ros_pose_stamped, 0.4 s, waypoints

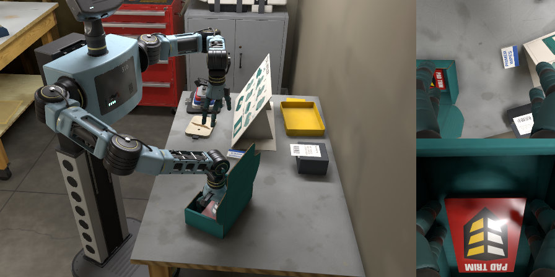R 515 -33 820, 0 0 -100, -100 2 0, 102, tips 18 -59 131, 19 59 131, -19 59 132, -19 -59 131. L 380 225 1042, 0 0 -100, 1 100 0, 112, tips 19 66 131, 19 -66 131, -19 -66 131, -19 66 131. Base. Camera 975 -899 1826, -40 71 -58, 87 49 -1
right_pose: {position: {x: 0.5149, y: -0.0326, z: 0.8195}, orientation: {x: 0.701, y: -0.714, z: 0.000, w: 0.000}}
right_gripper: {position: 0.1024}
right_thumb: {thumb_x: 0.0183, thumb_y: -0.0593, thumb_z: 0.1313}
right_index: {index_x: 0.0186, index_y: 0.0592, index_z: 0.1310}
right_middle: {middle_x: -0.0186, middle_y: 0.0593, middle_z: 0.1315}
right_ring: {ring_x: -0.0186, ring_y: -0.0592, ring_z: 0.1312}
left_pose: {position: {x: 0.3796, y: 0.2251, z: 1.0420}, orientation: {x: 0.003, y: 1.000, z: 0.002, w: 0.000}}
left_gripper: {position: 0.1117}
left_thumb: {thumb_x: 0.0188, thumb_y: 0.0661, thumb_z: 0.1308}
left_index: {index_x: 0.0186, index_y: -0.0662, index_z: 0.1312}
left_middle: {middle_x: -0.0186, middle_y: -0.0664, middle_z: 0.1308}
left_ring: {ring_x: -0.0186, ring_y: 0.0659, ring_z: 0.1310}
base: {forward: 0.0000, left: 0.0000, turn_left: 0.000}

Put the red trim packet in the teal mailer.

right_pose: {position: {x: 0.5100, y: -0.0415, z: 0.9163}, orientation: {x: 0.701, y: -0.713, z: 0.000, w: 0.000}}
right_gripper: {position: 0.1022}
right_thumb: {thumb_x: 0.0183, thumb_y: -0.0595, thumb_z: 0.1313}
right_index: {index_x: 0.0186, index_y: 0.0589, index_z: 0.1311}
right_middle: {middle_x: -0.0186, middle_y: 0.0587, middle_z: 0.1316}
right_ring: {ring_x: -0.0186, ring_y: -0.0596, ring_z: 0.1311}
left_pose: {position: {x: 0.3863, y: 0.2907, z: 1.0771}, orientation: {x: 0.007, y: 1.000, z: 0.001, w: 0.000}}
left_thumb: {thumb_x: 0.0187, thumb_y: 0.0663, thumb_z: 0.1304}
left_index: {index_x: 0.0186, index_y: -0.0657, index_z: 0.1310}
left_middle: {middle_x: -0.0186, middle_y: -0.0663, middle_z: 0.1309}
left_ring: {ring_x: -0.0186, ring_y: 0.0658, ring_z: 0.1311}
